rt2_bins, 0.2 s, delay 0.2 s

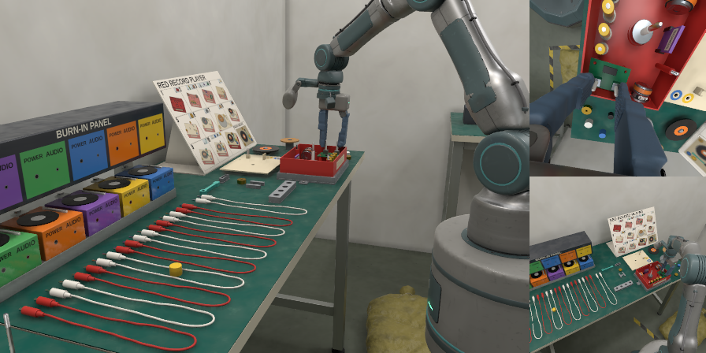R 468 -384 75, 5 -2 -100, 99 -9 5, 38. Base. Camera 272 995 382, 26 -92 -29, -96 -27 -1

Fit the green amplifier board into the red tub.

0 128 128 127 128 128 128 254 128 128 128
